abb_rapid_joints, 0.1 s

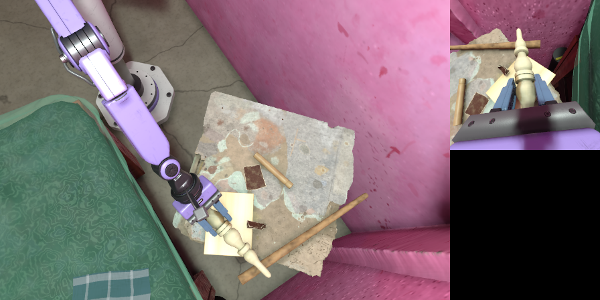R joints -21 -27 89 46 -100 -7 -87, 545 542 773, 37 59 -72, 84 -55 -1, 39. Camera 591 559 1639, -25 -4 -97, -21 98 1
MoveAbsJ [-20.6,-26.8,88.7,46.5,-99.6,-7.3,-86.6], vmax, fine, tool0;
g_MoveTo 39.4;

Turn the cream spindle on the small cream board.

MoveAbsJ [-14.2,-31.2,93.1,39.2,-99.9,-15.0,-92.8], vmax, fine, tool0;
g_MoveTo 0.0;
